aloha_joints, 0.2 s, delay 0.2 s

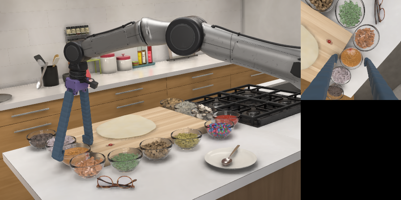R joints -31 67 35 -1 65 6, 948 536 65, 20 10 -98, -42 91 0, 155. Torso joints 228. Camera -401 1040 602, 81 -54 -25, -57 -82 -7
[-0.537, 1.162, 0.615, -0.022, 1.142, 0.111, 0.82, 0.228]

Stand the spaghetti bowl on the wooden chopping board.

[-0.537, 1.166, 0.618, -0.022, 1.134, 0.111, 0.82, 0.228]
